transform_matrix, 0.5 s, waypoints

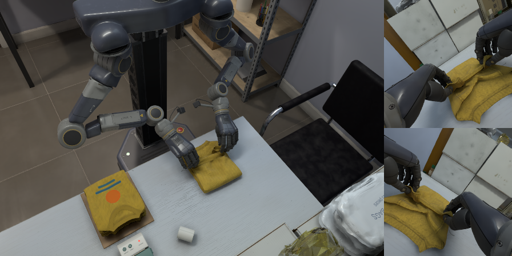R 407 -63 40, 46 21 -86, 86 12 49, 0, tips 16 43 123, 21 59 126, 4 56 125, -12 52 121, -28 54 109. L 412 72 40, 44 -24 -86, -85 18 -49, 0, tips 17 -44 122, 22 -59 125, 4 -57 125, -13 -53 121, -28 -55 109. Base. Camera 875 -441 1070, -48 36 -80, 52 85 7
right matrix: -0.202 0.863 0.464 0.407 0.971 0.116 0.207 -0.063 0.125 0.492 -0.861 0.040; gripper: 0.000; thumb: 0.016 0.043 0.123; index: 0.021 0.059 0.126; middle: 0.004 0.056 0.125; ring: -0.012 0.052 0.121; little: -0.028 0.054 0.109
left matrix: -0.275 -0.853 0.445 0.412 -0.953 0.182 -0.241 0.072 0.125 -0.490 -0.863 0.040; gripper: 0.000; thumb: 0.017 -0.044 0.122; index: 0.022 -0.059 0.125; middle: 0.004 -0.057 0.125; ring: -0.013 -0.053 0.121; little: -0.028 -0.055 0.109
base: 0.000 0.000 0.000

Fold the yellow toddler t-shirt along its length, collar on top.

right matrix: -0.212 0.821 0.530 0.393 0.970 0.109 0.219 -0.066 0.122 0.560 -0.819 0.039; thumb: 0.016 0.052 0.119; index: 0.021 0.050 0.122; middle: 0.004 0.053 0.123
left matrix: -0.265 -0.818 0.511 0.396 -0.957 0.160 -0.241 0.072 0.115 -0.553 -0.825 0.037; thumb: 0.017 -0.053 0.119; index: 0.021 -0.051 0.122; middle: 0.005 -0.054 0.124
